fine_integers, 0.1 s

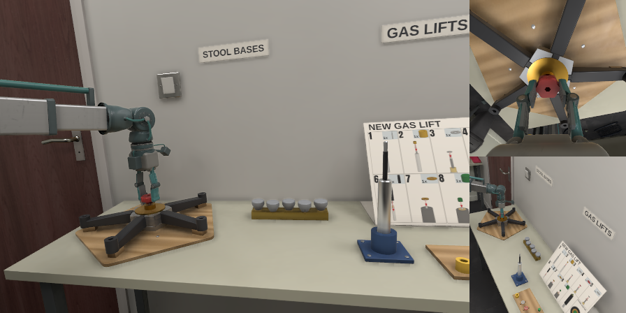R 367 -576 98, 0 0 -100, -73 -69 0, 39. Base. Camera -498 -563 343, 93 -32 -17, -33 -94 -7
36672,-57555,9825,28847,-12428,11,3919,0,0,0

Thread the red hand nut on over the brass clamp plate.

36675,-57538,9749,28854,-12417,7,5536,-13,-16,0
